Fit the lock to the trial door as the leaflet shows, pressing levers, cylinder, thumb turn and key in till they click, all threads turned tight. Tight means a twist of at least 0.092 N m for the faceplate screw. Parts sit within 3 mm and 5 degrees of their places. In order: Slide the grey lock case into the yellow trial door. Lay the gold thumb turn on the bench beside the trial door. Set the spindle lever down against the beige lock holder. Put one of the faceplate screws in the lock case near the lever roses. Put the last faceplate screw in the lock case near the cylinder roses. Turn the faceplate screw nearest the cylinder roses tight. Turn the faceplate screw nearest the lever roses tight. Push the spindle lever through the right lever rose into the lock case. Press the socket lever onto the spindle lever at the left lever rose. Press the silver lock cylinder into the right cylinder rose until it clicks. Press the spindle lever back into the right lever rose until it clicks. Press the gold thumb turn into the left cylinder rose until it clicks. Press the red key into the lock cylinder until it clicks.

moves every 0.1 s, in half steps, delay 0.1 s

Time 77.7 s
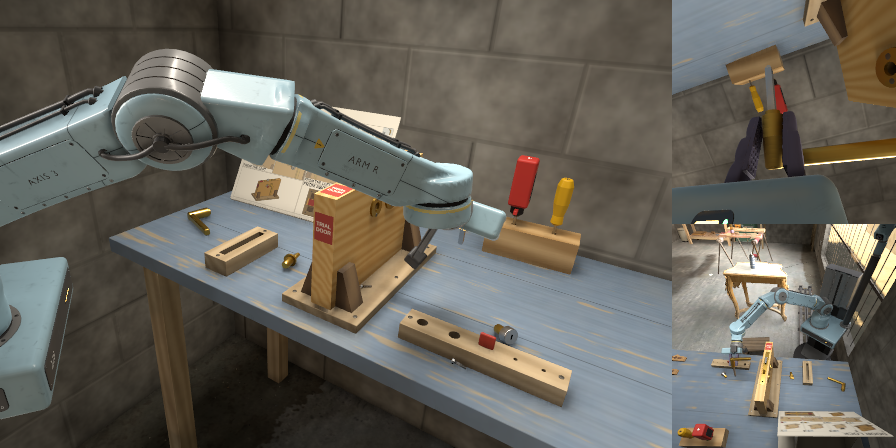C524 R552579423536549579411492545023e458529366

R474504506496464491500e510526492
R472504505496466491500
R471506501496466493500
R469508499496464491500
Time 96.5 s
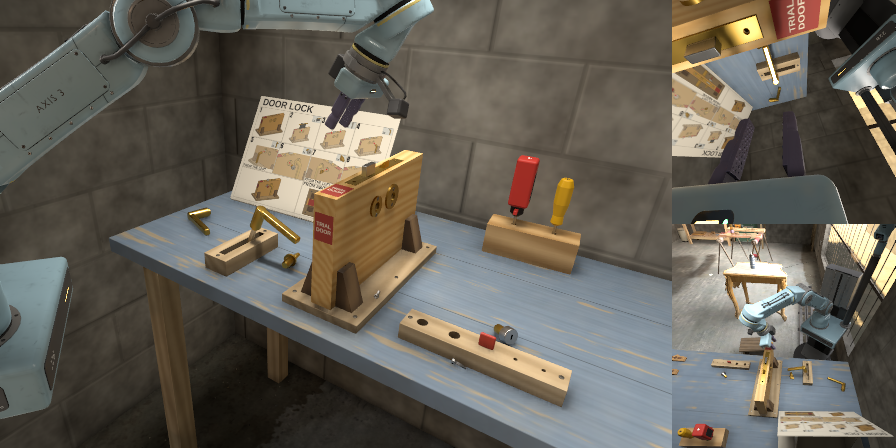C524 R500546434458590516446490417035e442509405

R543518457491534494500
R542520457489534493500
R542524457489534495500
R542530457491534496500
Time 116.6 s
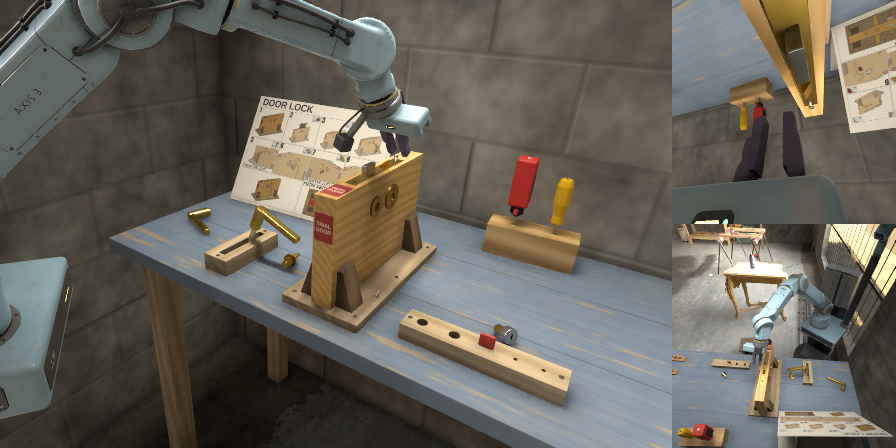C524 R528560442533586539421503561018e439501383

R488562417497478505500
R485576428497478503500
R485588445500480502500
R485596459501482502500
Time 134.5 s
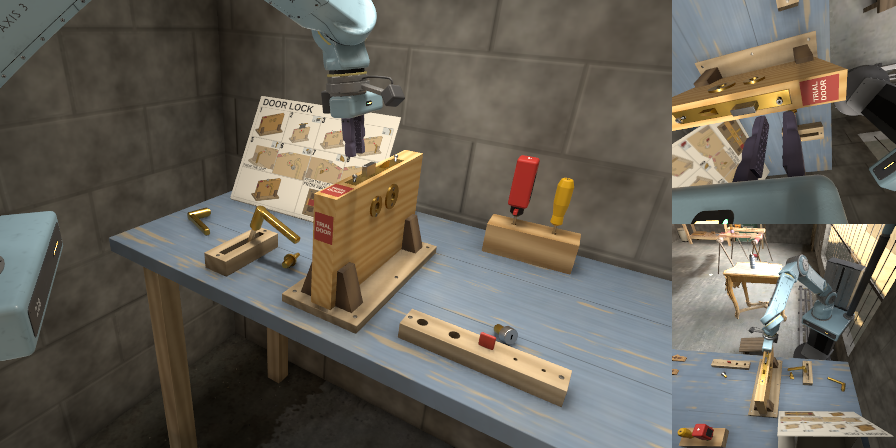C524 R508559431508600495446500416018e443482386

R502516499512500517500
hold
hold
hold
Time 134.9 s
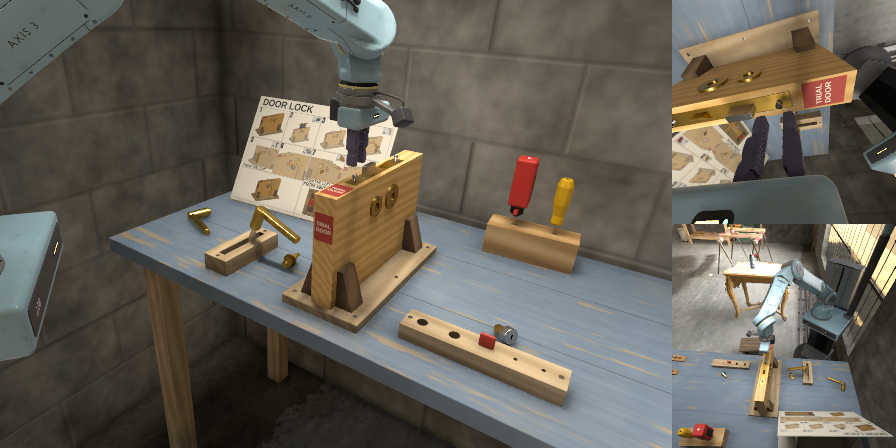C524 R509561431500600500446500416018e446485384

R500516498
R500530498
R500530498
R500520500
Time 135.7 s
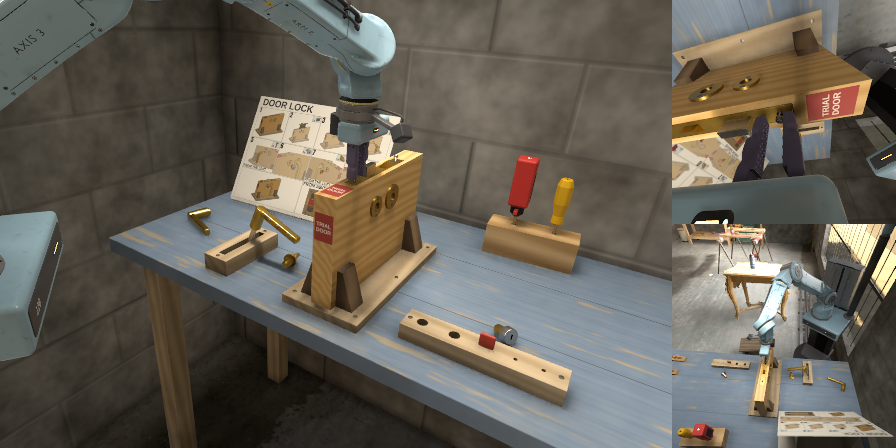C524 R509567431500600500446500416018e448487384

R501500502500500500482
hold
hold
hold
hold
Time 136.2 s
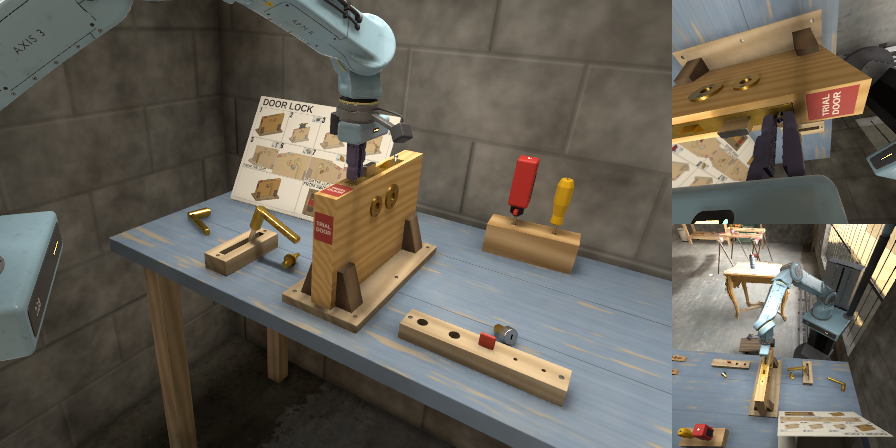C524 R509567431500600500445500416008e448488384

hold
R500500500500506500500
R500500502500542500500e498498501
R500500502500582500500
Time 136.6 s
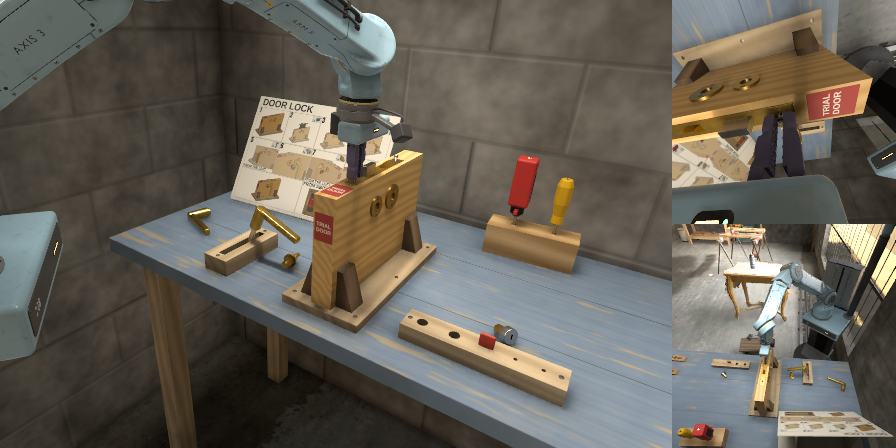C524 R509567431500600500444500417007e448488384

R499500504500600500500
R499500504500602500500
R499500504500604500500
R500500502500606500500
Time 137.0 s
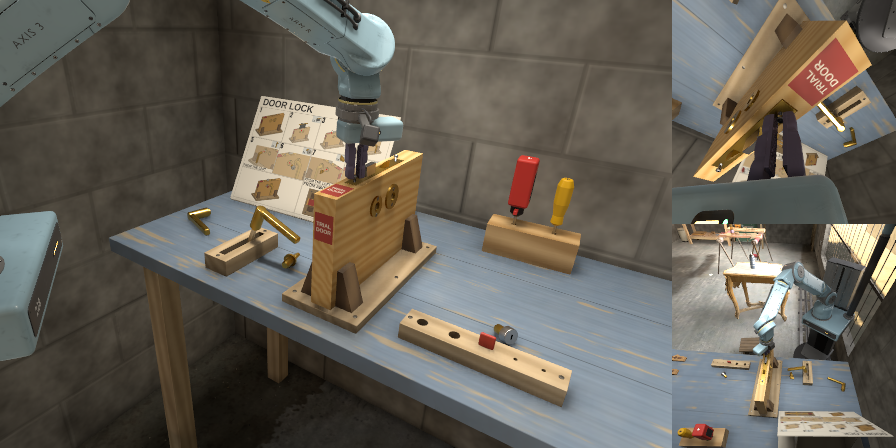C524 R509567432500600500404500471007e446486388

R501500502500608500500
R501500502500610500500
R501500502500610502500e492496523
R501502502500608502500
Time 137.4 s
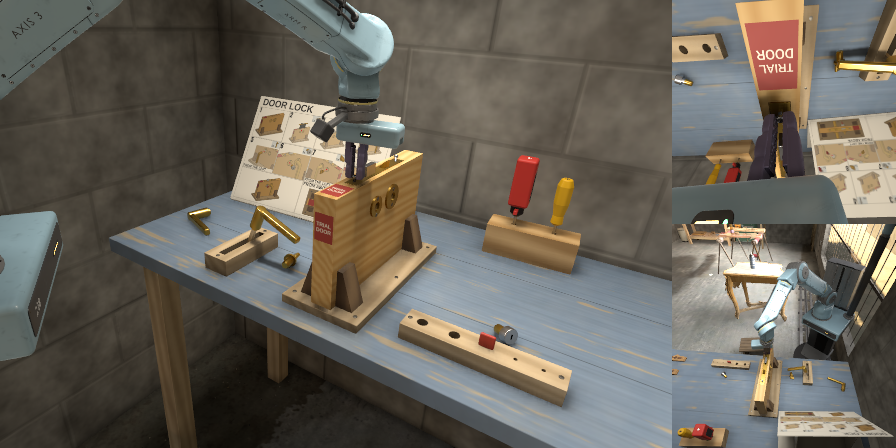C524 R509567433500600500419500558007e443484394

R502502500500608502500
R502502500500606502500
R502502499500608502500
R502502499500608502500
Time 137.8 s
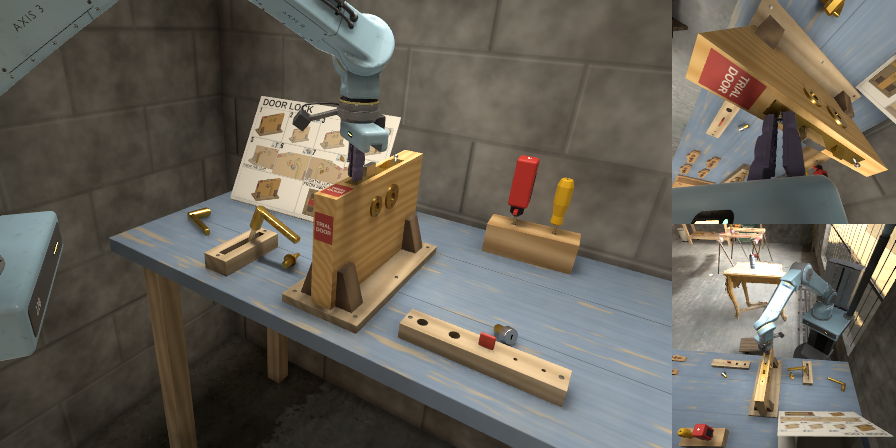C524 R510567433501600500486500599007e441483400

R502502499500606502500
R502502499500608502500
R503502497500608502500e495502521
R503502497500606502500
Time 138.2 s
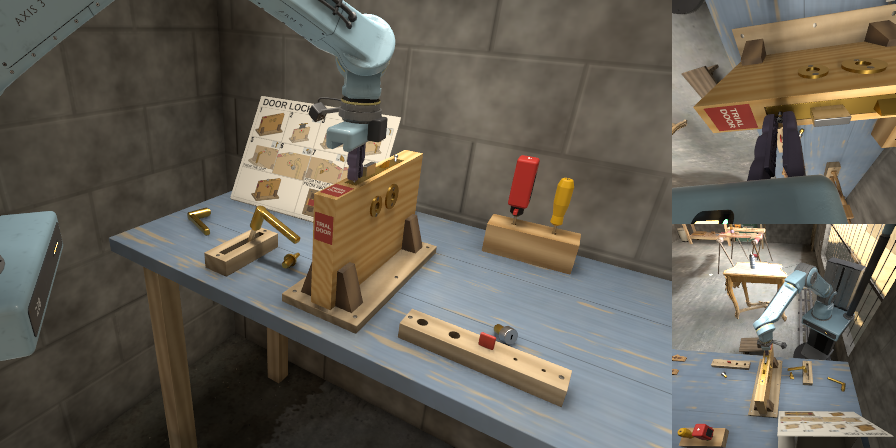C524 R510567433501600500562500578007e440483406

R501502496500608502500
R501502496500608500500
R501502496500608500500
R501502496500608502500
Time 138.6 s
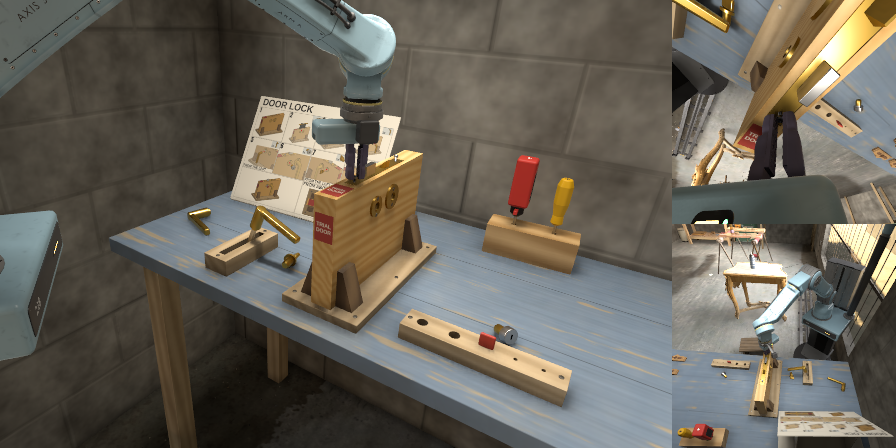C524 R511567432500600500600500508007e438484413

R499502496500606500500
R499502496500608500500
R499504496500608500500
R499504496500608500500
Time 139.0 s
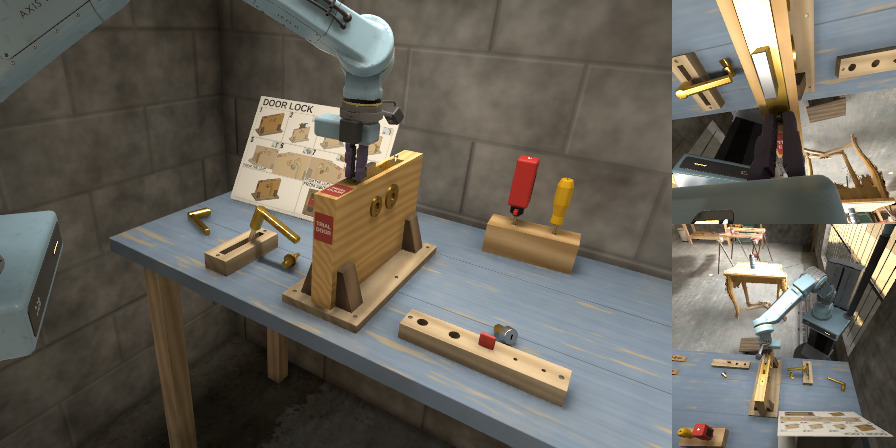C524 R510567432500600500575500434008e435485419

R499504498500608500500e491510527
R499504498500606500500
R500504498500572500500
R500502498500528500500
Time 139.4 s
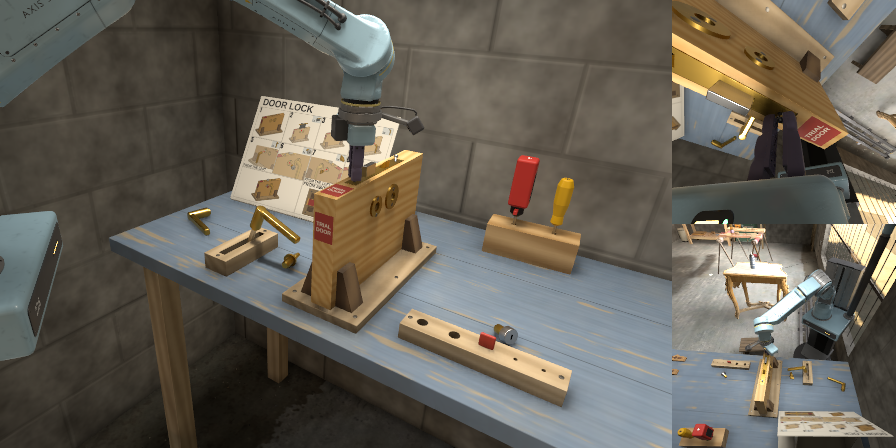C524 R510567432500600500514500401008e433487424

hold
hold
R502502499498498500510
R502502499498498500508
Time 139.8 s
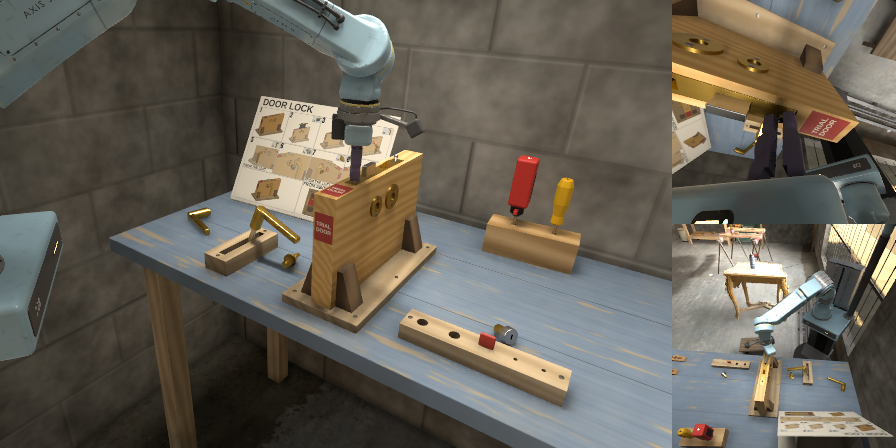C524 R509567432500600500501500400008e433487425

hold
hold
R498496500500500500500
R498486500
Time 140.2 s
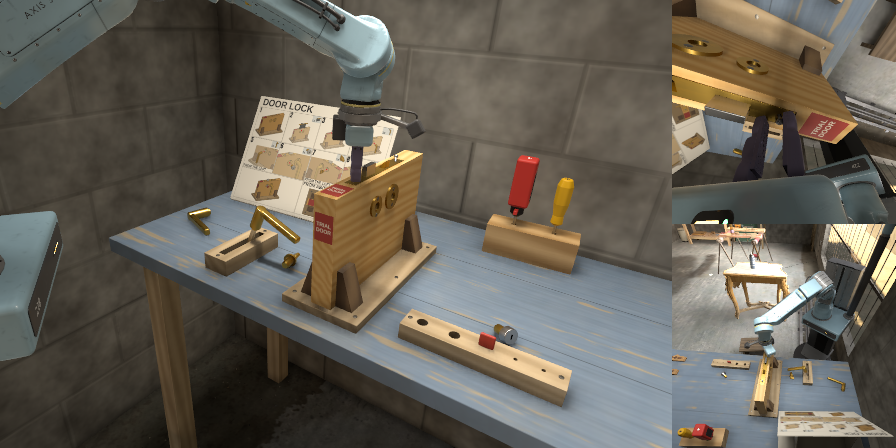C524 R510567431500600500502500400016e433487425

R500482500502484500500
R500488500502444500500
R500496498500410498500
R500498500500398498500
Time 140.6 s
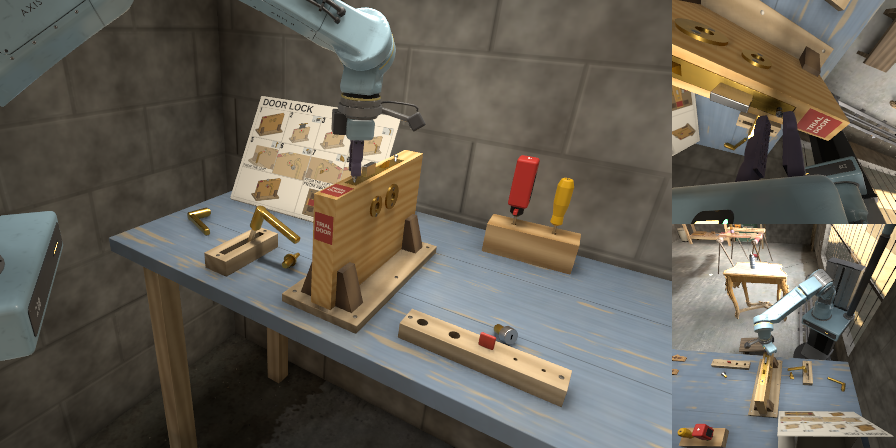C524 R510565431500600500529500404016e433484421

R500500502500396500500
R502500500500396500500
R500500500500396498500
R500500500500396498500
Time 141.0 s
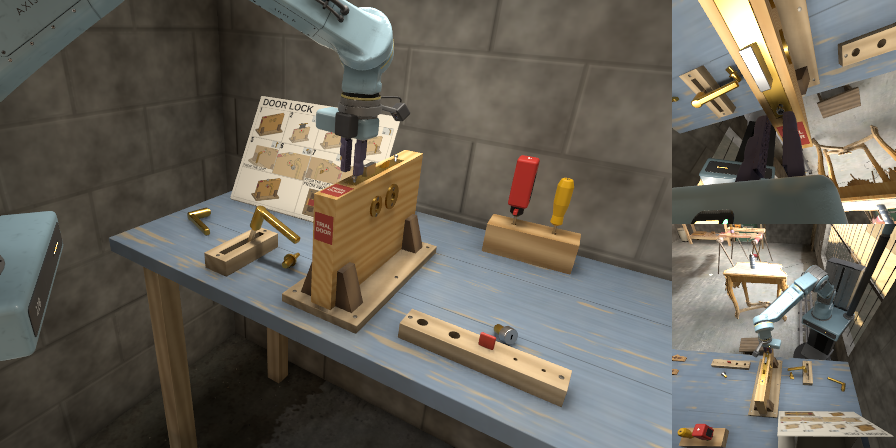C524 R510565431500600500588500453016e435482415

R500500500500398500500
R500500500500396500500
R500498500500396498500
R500498502500396498500
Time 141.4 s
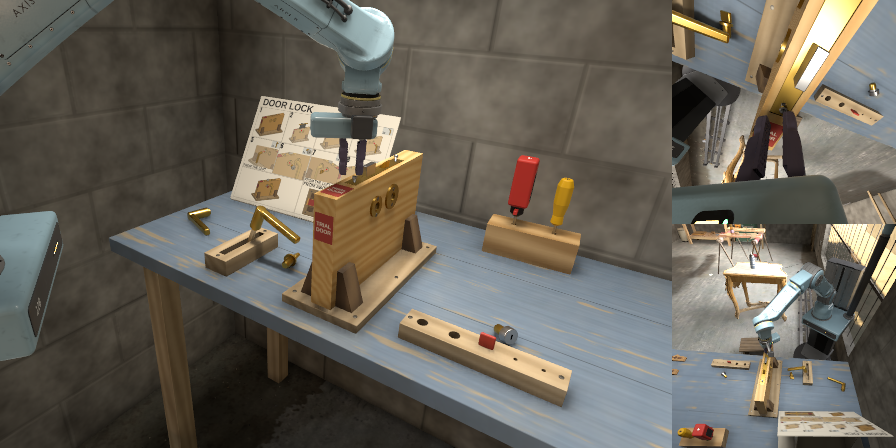C524 R510565431500600501596500528016e437481408

R500500502498394500500e512500468
R500502500498396500500
R500500500500396498500
R500500500500398498500
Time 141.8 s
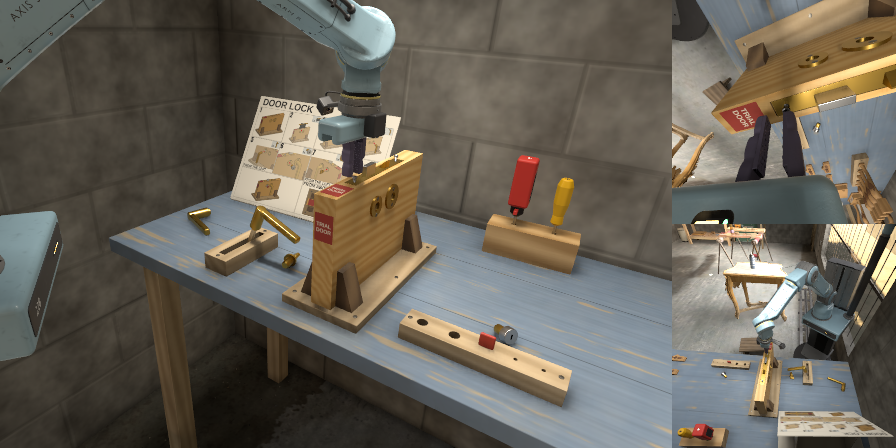C524 R510565431500600500547500588016e440481402

R500500500500398500500
R500500500500396500500
R500500500500394498500
R500500500500396498500
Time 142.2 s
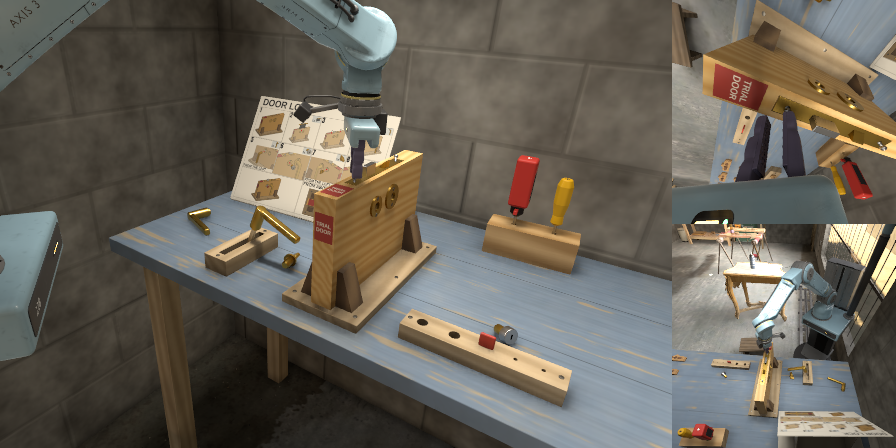C524 R510565431500600501471499596016e442482396

R500500500498398500500
R500500500498396500500
R500500502500396498500
R500500500500396498500
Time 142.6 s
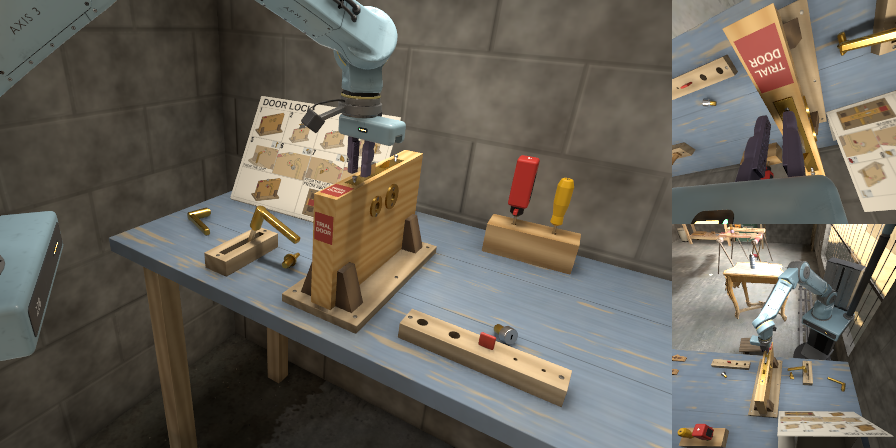C524 R510565431500600500417500556016e443483393

R500500500500396500500
R500500500500398500500e513510472
R500500500500396500500
R498500500500396500500
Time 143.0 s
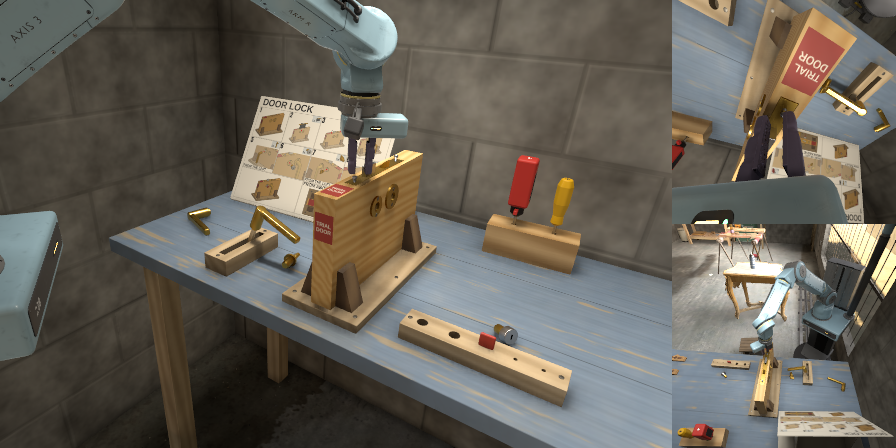C524 R510565431500600500402500481016e446485388

R500500502500394498500
R500500500500396498500
R500500498500396500500
R500500500500396500500
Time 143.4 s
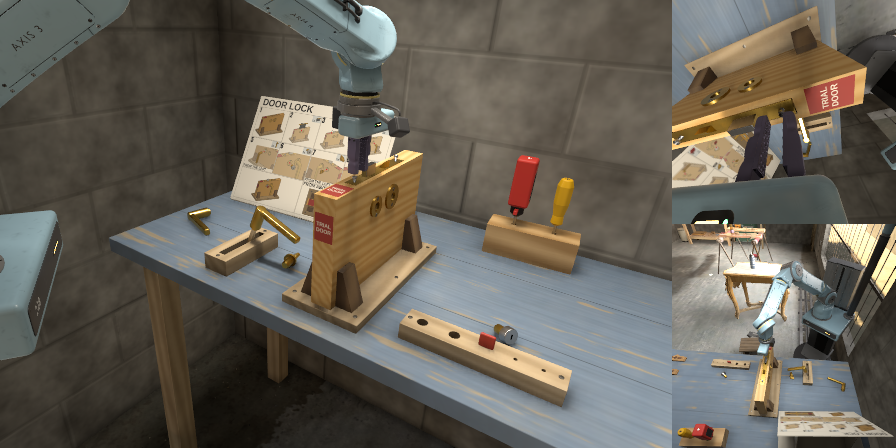C524 R510565431501600500444501417016e448487384

R500500498500412500500
R501504496500452500500
R501510494
R500514498
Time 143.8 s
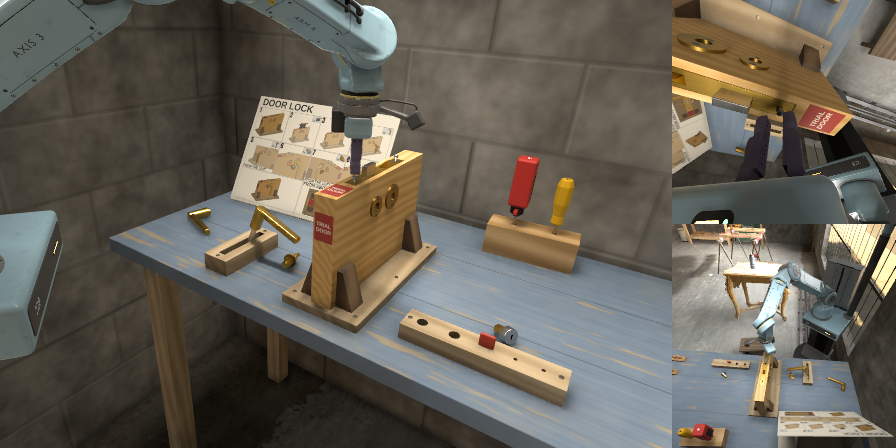C524 R510565431500600500502500400016e449489381

R500514502
R499508506
R499502506
hold
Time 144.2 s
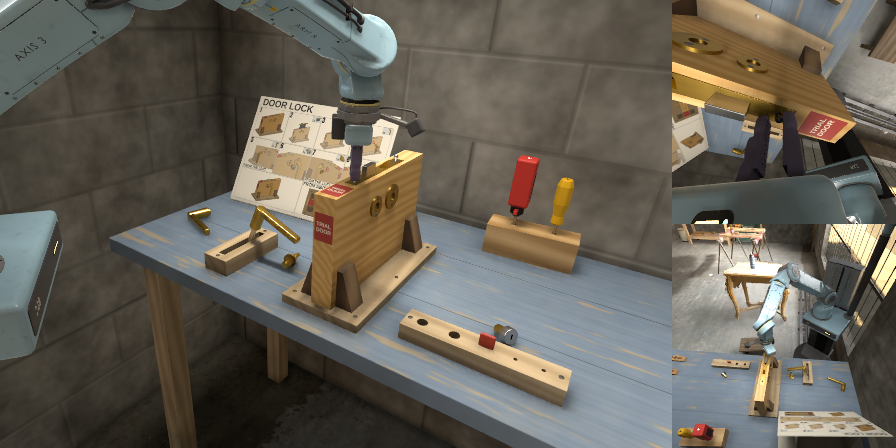C524 R510567431500600500501500400016e450489381

hold
R500500502500500500484
hold
hold
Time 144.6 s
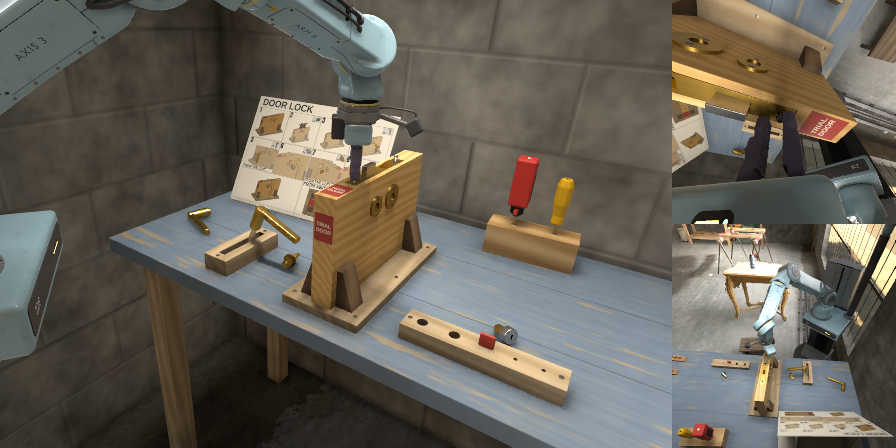C524 R510567431500600500501500400012e450489381

hold
hold
hold
R500500502500516500500
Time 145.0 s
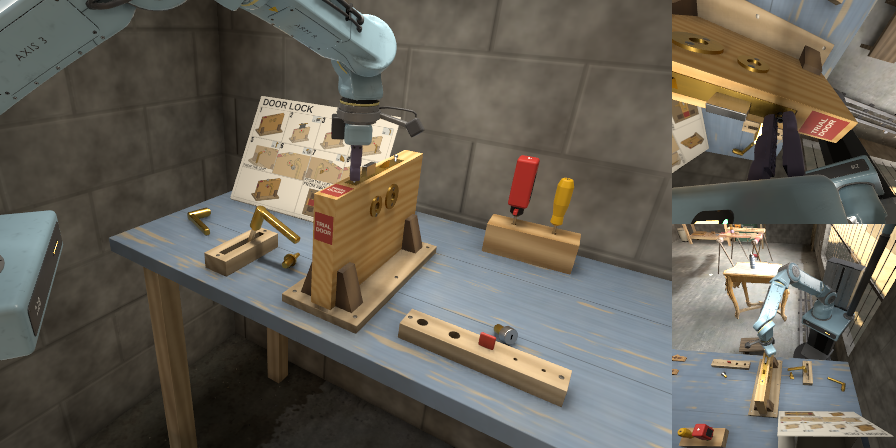C524 R510567431500600500501500400008e450489381

R500500502500556500500e499500504
R498500501500590500500
R498500501500602500500
R497500503500604500500
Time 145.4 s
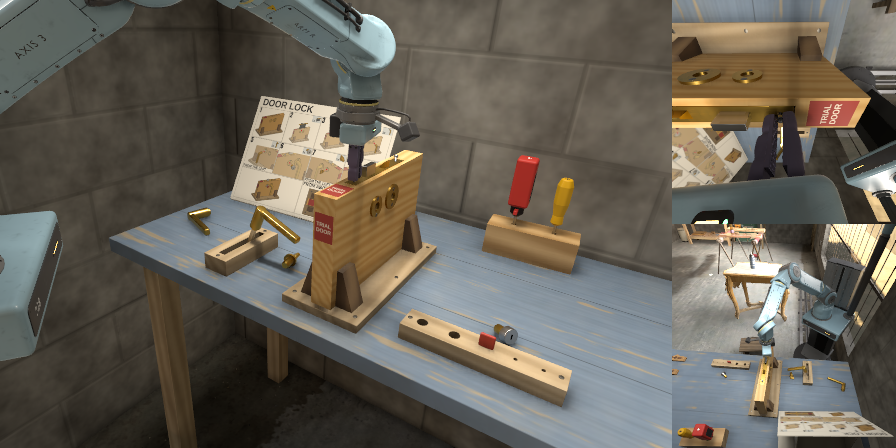C524 R509567431500600500456500410007e449489382

R497500503500604500500
R499500504500604500500
R500500502500604500500
R500500502500604500500
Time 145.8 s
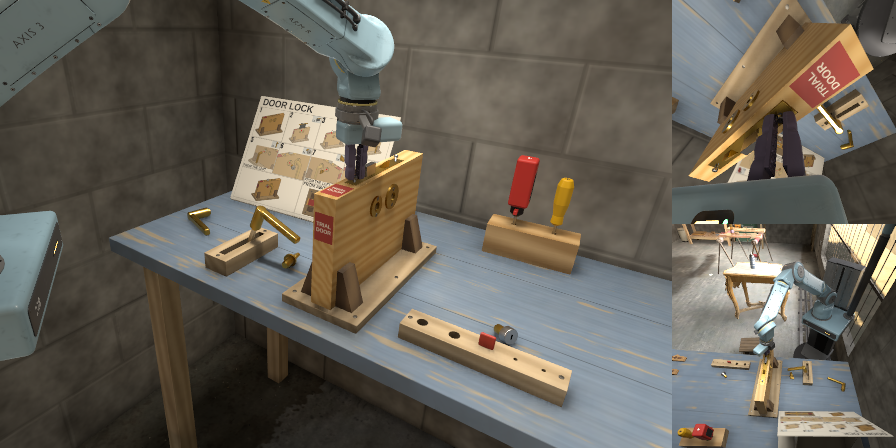C524 R509567432500600500405500468007e447486387

R500502502500604500500
R500502502500604500500e493496519
R501502502500604500500
R501502502500604502500
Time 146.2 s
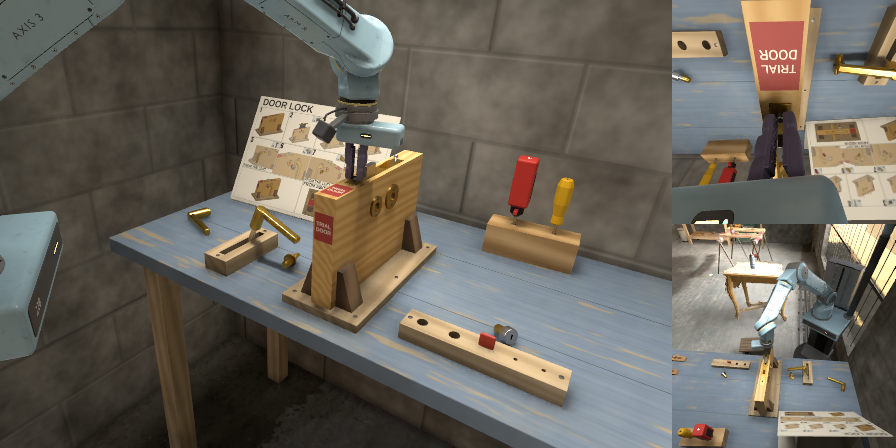C524 R509567433500600500415500553007e444484393

R502502500500604502500
R502502500500604500500
R502502500500604500500
R502502499500606502500
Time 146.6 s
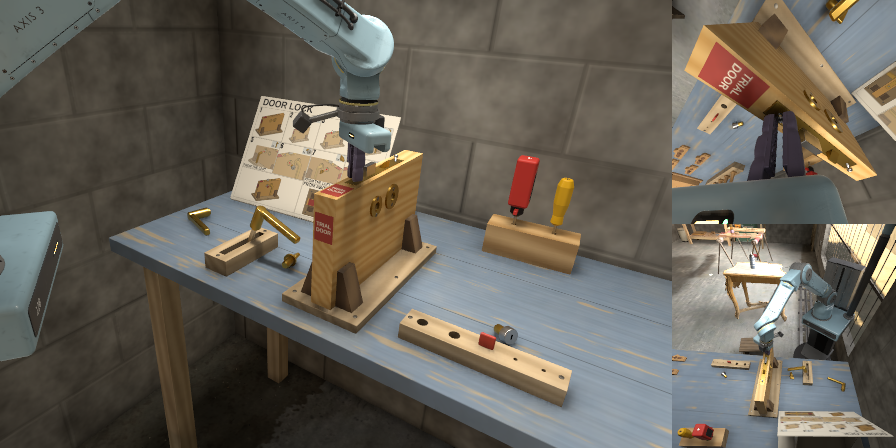C524 R510567433501600500477500597007e442483399

R502502499500606502500
R500502498500604502500
R500502498501604502500
R500502498501604502500e495502519
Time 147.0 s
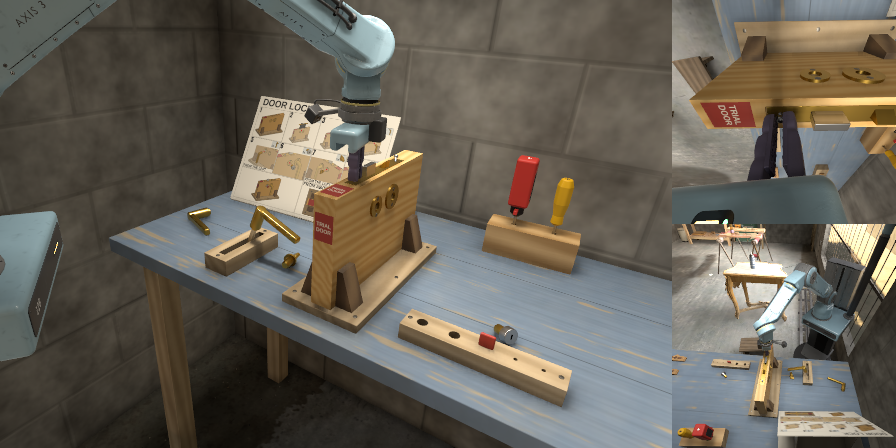C524 R510567433500600500553500585007e440483405

R501502496500604502500
R501502496500604502500
R499502496500606502500
R499502496500604502500
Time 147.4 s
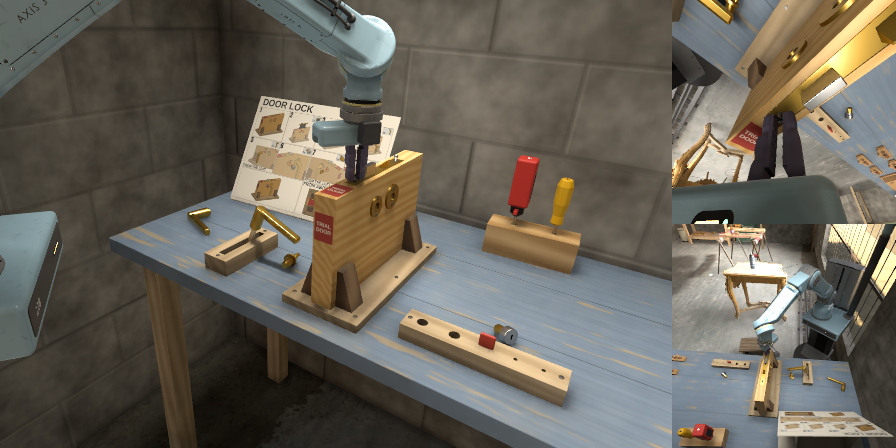C524 R511567433500600500595500531007e439483409

R499502496500602502500
R499504496500602500500
R499504496500602500500
R499504498500606502500
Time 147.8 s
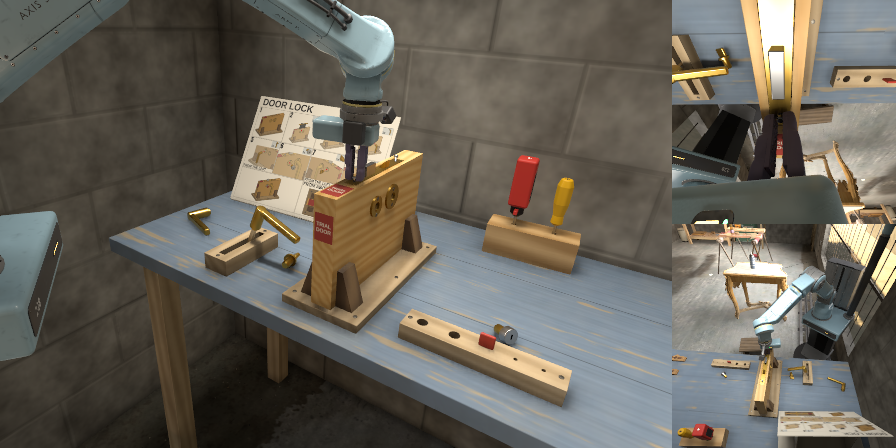C524 R510567432500600500590500456007e437484415

R499504498500606502500e492508525
R499504498500604500500
R499504498500602500500
R499504498500588500500
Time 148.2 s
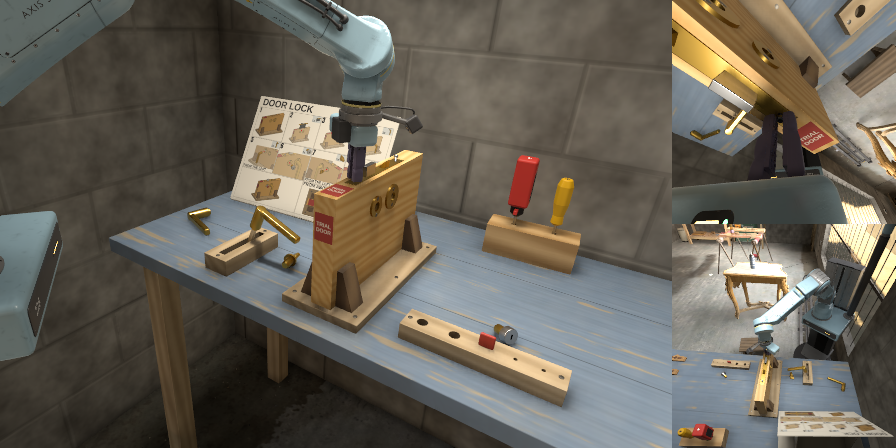C524 R510567432500600500522500403008e434486423

R500504498500548500500
hold
hold
R502504499498498500510
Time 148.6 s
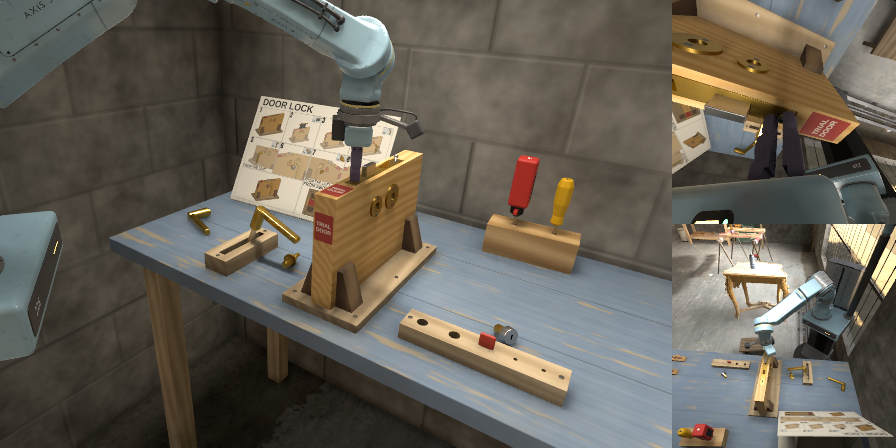C524 R509567432500600500501500400008e433487425

R502504499498498500508
R500502500
hold
hold
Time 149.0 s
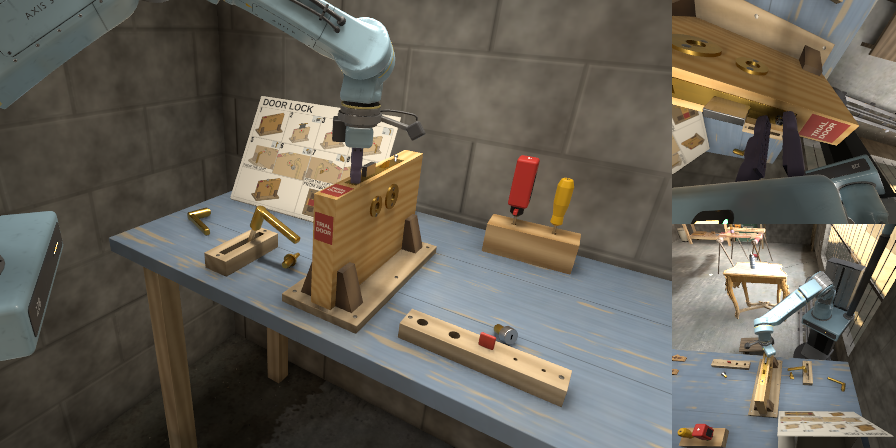C524 R510568431500600500502500400016e433488425

R500492500502500500500
R500482498502498500500
R500482498500466500500
R500492500500424498500
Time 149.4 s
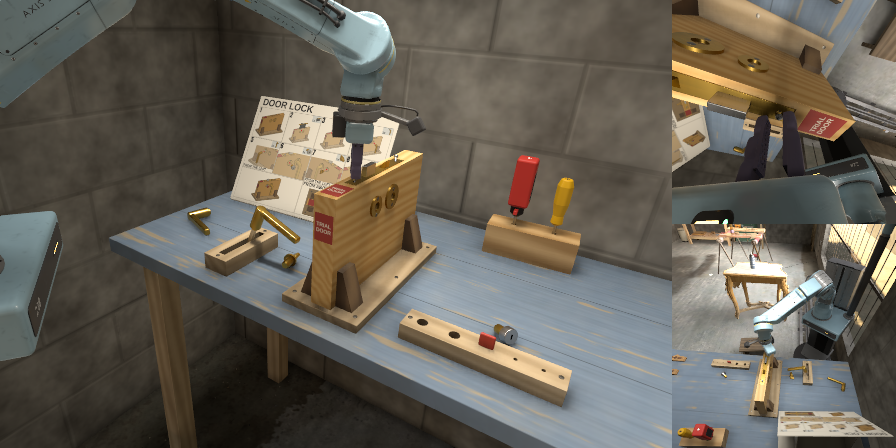C524 R510565431500600500512500401016e433486424

R500498502500402498500
R500500500500396500500
R500500500500394500500
R500498500500394498500
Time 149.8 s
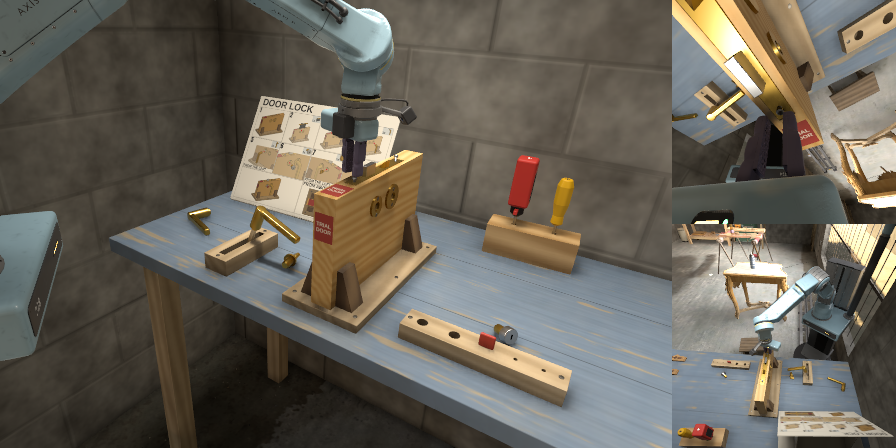C524 R510565431500600500577500436016e435483417

R500498500500396498500
R500500502500398500500
R500500500500396500500
R500500500500396500500
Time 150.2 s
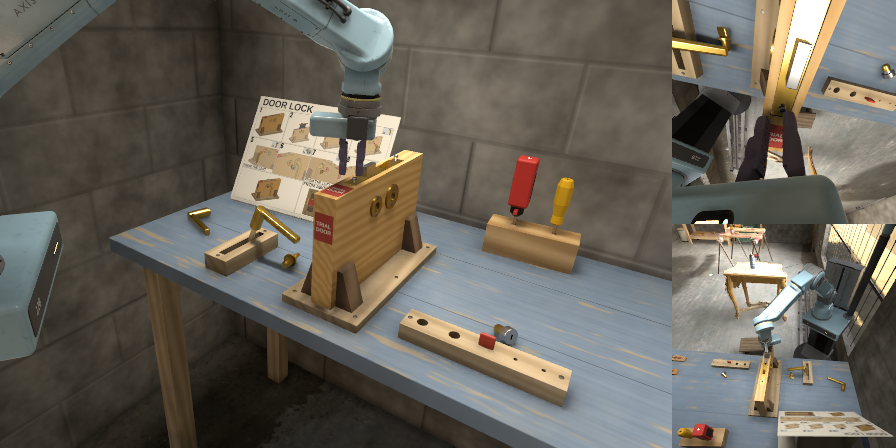C524 R510565431500600500600500499016e436482412

R500500500500396498500
R500500502500396498500e512498466
R500498500500396500500
R500500500498396500500
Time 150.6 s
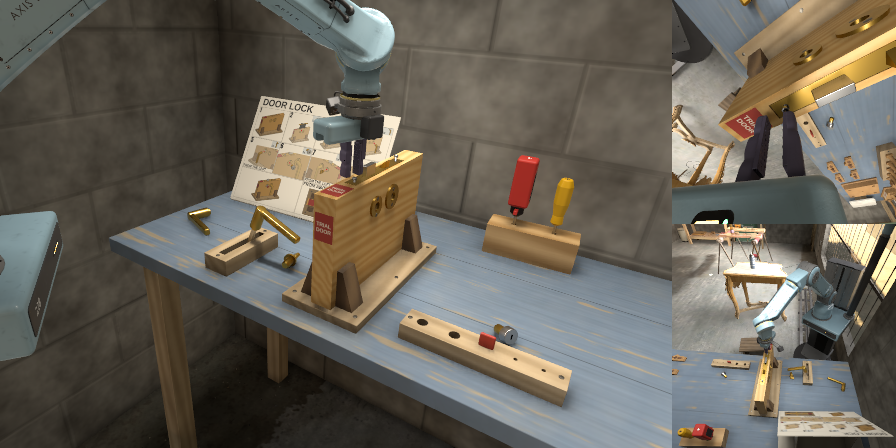C524 R510565431500600501571499571016e438481405

R500502502500396498500
R500500502500396498500
R500500498500398498500
R500500500500396500500
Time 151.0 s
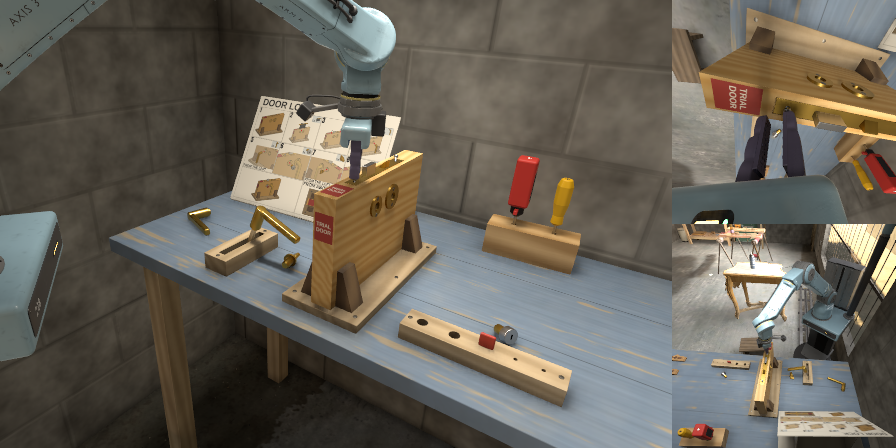C524 R510565431500600501490499600016e441482398

R500500500498396500500
R500500500500396498500
R500500500500396498500
R500500498500396498500
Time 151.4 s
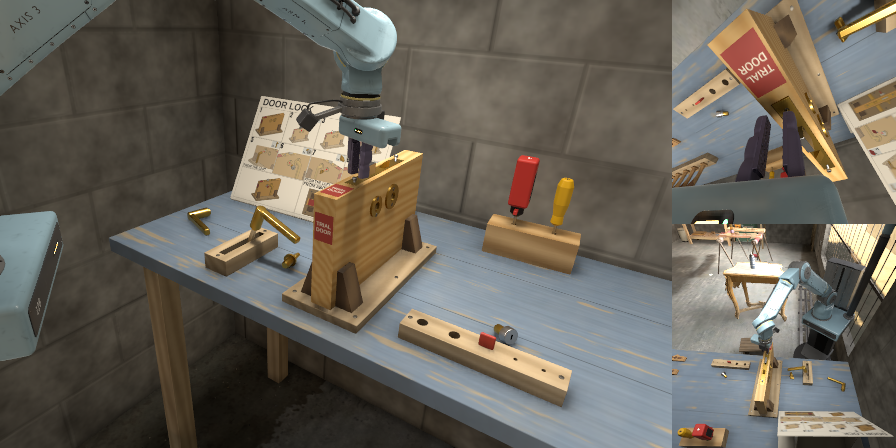C524 R510565431500600500423500564016e443483393

R500500502500396500500
R500500502500396500500e513510472
R500500500500396498500
R500500498500396498500
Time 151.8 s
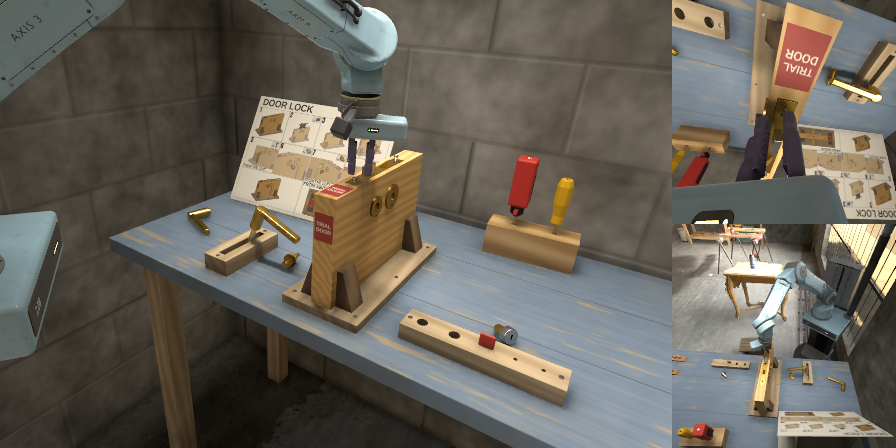C524 R510565431500600500400500490016e446485388

R500500500500396500500
R500500500500396500500
R500500500500396498500
R500500500500398498500
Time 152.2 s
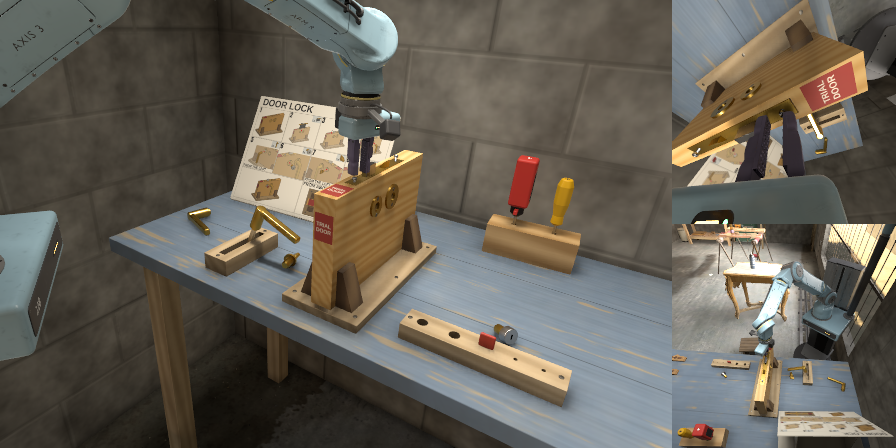C524 R510565431500600500429500429016e447486385

R500500500500396500500
R500500498500398500500
R500502498500432500500
R499506496498470500500
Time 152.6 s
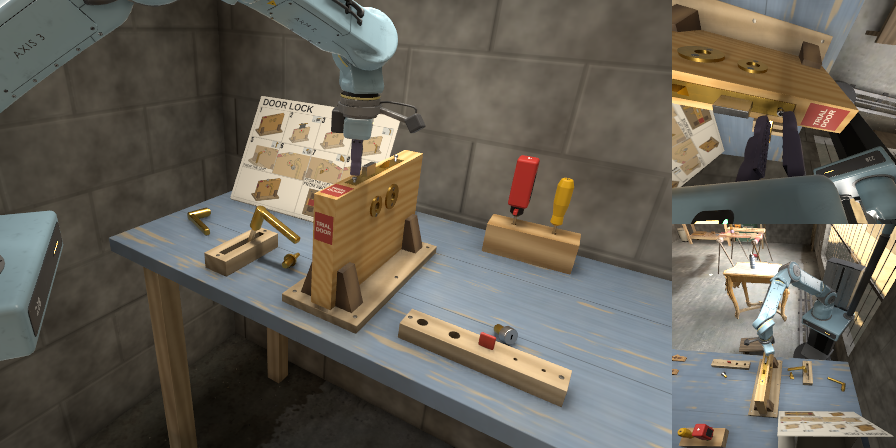C524 R510565431500600501499501400016e449489381

R501512496
R500516498
R500514502
R499506506
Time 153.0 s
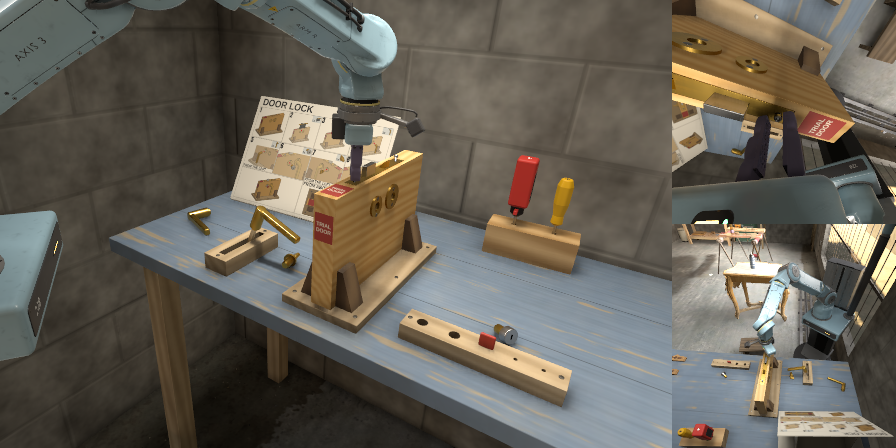C524 R510568431500600500502500400016e450490381

R499500506
hold
R501498502500500500484
hold
hold
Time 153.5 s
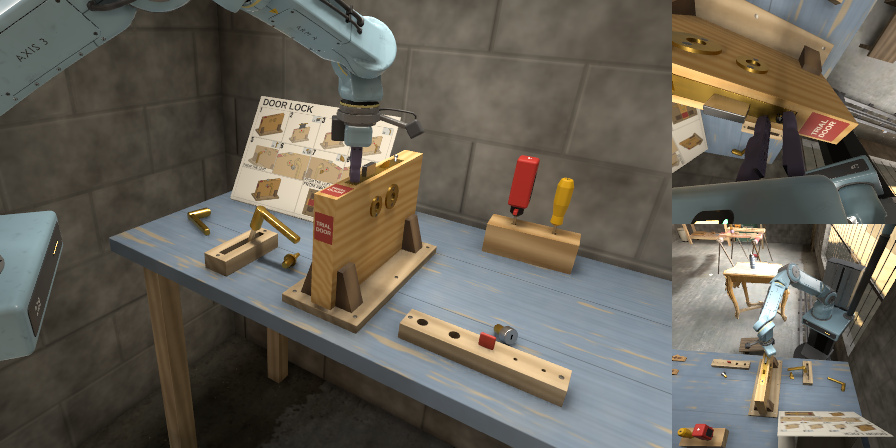C524 R510568431500600499502499400009e450490382

hold
R500500502
hold
R500500502502502500500
